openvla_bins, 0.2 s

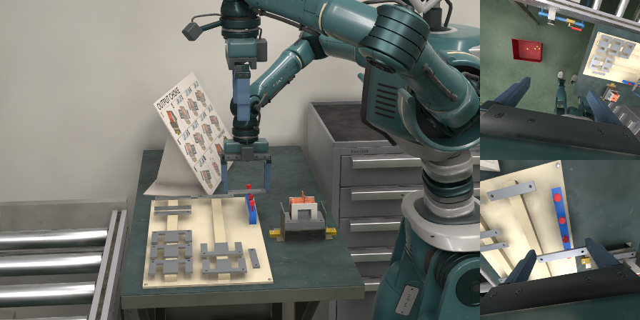R 15 67 2037, 1 97 25, 100 -3 9, 95. L 2 -96 1394, 1 95 31, -7 -31 95, 110. Base. Camera 788, -1 -95 -31

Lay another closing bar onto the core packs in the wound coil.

164 131 124 128 127 127 197 128 128 128 128 128 128 255 128 128 128
